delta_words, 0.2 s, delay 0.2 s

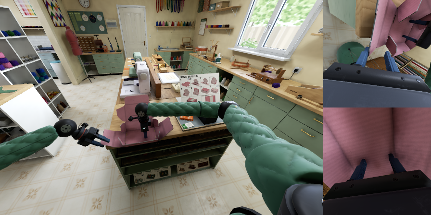R -115 606 518, 0 100 0, -20 0 98, 64. L -339 555 394, 63 77 14, 75 -64 16, 44. Base. Head -14 36. Camera 621, 0 59 81, 100 0 0

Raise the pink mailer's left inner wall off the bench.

R down 13 near 1 tipaway 0 close 1 L right 44 up 52 away 28 tipnear 1 tipleft 6 close 1 B500500500 E500499
